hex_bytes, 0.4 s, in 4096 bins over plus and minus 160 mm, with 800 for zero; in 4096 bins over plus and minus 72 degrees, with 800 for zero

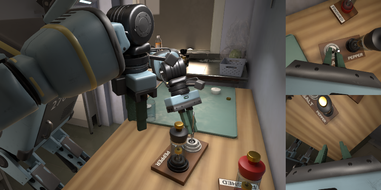R -27 232 380, 0 100 0, 48 0 -88, 39. L 141 368 527, 23 87 -44, -89 0 -46, 11. Base. Camera 1272, -2 41 91, 100 5 0

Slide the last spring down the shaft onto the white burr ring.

800800800800800800A4478B7FB8BB800800800EC5800800800
